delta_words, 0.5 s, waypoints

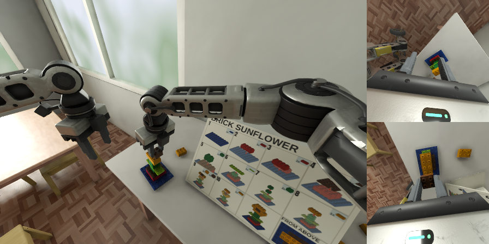R -96 343 325, -14 98 14, 71 0 71, 30. L -252 287 284, 0 100 1, 16 -1 99, 55. Base. Camera 1257, 0 57 82, 100 0 0

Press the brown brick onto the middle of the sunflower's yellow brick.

R left 28 down 17 away 25 cw 4 close 29 B500500500
